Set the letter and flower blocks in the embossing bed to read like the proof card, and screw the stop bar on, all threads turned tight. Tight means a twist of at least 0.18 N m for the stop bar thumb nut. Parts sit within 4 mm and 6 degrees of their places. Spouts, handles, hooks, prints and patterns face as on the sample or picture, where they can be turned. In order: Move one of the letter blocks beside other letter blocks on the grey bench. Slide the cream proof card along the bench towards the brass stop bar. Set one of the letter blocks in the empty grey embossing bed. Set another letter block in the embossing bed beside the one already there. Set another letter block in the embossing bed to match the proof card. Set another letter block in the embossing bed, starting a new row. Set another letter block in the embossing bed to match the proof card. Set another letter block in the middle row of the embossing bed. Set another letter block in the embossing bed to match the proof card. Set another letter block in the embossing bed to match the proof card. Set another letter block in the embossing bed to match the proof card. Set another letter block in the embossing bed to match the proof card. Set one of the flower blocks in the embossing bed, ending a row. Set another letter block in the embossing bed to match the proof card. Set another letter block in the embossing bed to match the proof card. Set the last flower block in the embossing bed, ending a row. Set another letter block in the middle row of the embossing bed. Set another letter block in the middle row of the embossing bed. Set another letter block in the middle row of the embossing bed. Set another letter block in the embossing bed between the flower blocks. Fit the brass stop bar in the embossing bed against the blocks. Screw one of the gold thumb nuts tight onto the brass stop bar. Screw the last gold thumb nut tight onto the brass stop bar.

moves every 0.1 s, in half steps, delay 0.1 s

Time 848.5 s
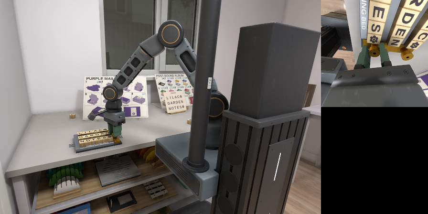C516 R451588437501600500428500569026e511479427

R502500501500538500500
R502498501501562498500
R500500500500496500500
hold
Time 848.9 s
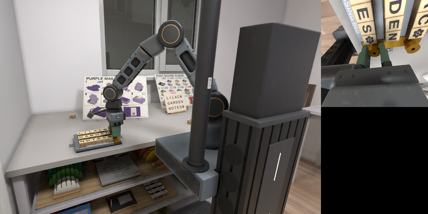C516 R451588437501600500453500588027e511479427

hold
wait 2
R500500500500500500490
hold
hold
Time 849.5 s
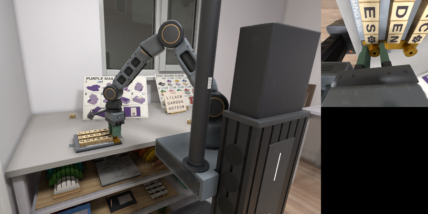C516 R451588437500600500439500579026e511479427

R500500500500506500500
R500500500500514500500
R500500500500520500500
R500500500500522500500
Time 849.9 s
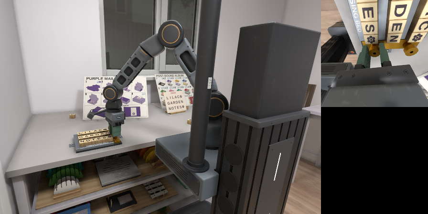C516 R451588437500600500441500581025e511479427

R500500500500516500500
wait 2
R500500500500504500510
R500500500500504500509
hold
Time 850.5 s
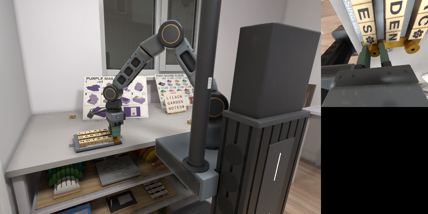C516 R451588437500600500449500586025e511479427

hold
hold
hold
hold
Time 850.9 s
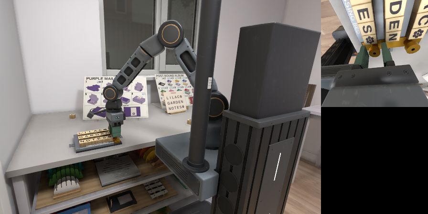C516 R451588437500600500450500587034e511479427

hold
R500494500
R500488500
R500480500
R500474500500500500535
